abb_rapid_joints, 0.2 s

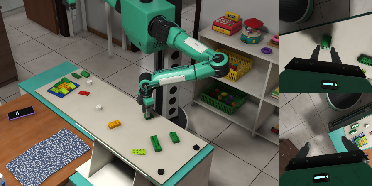R joints 110 77 -83 125 -70 109 -128, 404 -372 325, -1 0 -100, 0 100 0, 110. L joints 104 99 -123 130 75 -77 26, 338 467 47, 0 0 -100, 13 99 0, 38. Torso joints 569. Base. Camera 1081 1679 1224, -40 -70 -59, -86 51 -1
T_ROB_R: MoveAbsJ [109.6,76.9,-82.6,125.1,-69.9,108.9,-128.1], vmax, fine, tool0;
T_ROB_R: g_MoveTo 110.0;
T_ROB_L: MoveAbsJ [103.6,99.2,-123.2,130.2,75.3,-76.5,26.2], vmax, fine, tool0;
T_ROB_L: g_MoveTo 38.2;
Set_torso [569.4];
Set_base [0.0,0.0,0.0];

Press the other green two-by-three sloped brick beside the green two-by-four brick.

T_ROB_L: MoveAbsJ [103.2,99.1,-123.6,130.1,74.8,-75.8,26.3], vmax, fine, tool0;
